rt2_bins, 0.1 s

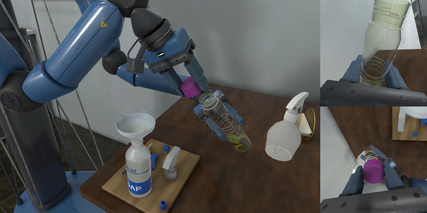R 566 52 264, 44 37 -82, -89 3 -46, 46. L 658 109 146, 71 -70 -8, -58 -52 -63, 50. Base. Camera 721 -364 444, -44 77 -47, 87 49 0

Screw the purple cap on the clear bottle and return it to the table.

0 130 132 127 122 118 137 154 128 128 128 128 128 128 140 128 128 128
